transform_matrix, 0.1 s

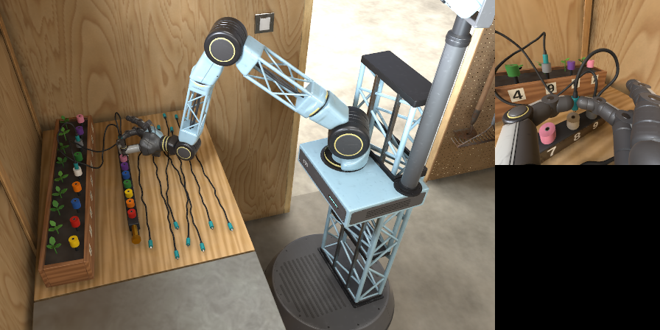R 764 -458 976, 80 -59 -9, -59 -81 0, 4, tips 0 -18 158, 30 95 176, 0 9 162, -30 108 171. Base. Camera 822 1015 2073, -28 -70 -66, -93 36 2
matrix: 0.072 -0.590 0.804 0.764 -0.058 -0.807 -0.588 -0.458 0.996 -0.005 -0.092 0.976; gripper: 0.004; thumb: 0.000 -0.018 0.158; index: 0.030 0.095 0.176; middle: 0.000 0.009 0.162; ring: -0.030 0.108 0.171
base: 0.000 0.000 0.000

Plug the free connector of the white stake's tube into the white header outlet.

matrix: 0.040 -0.590 0.806 0.766 -0.044 -0.807 -0.589 -0.458 0.998 -0.012 -0.058 0.968; gripper: 0.000; thumb: 0.000 0.007 0.140; middle: 0.000 -0.031 0.126; ring: -0.030 0.108 0.170
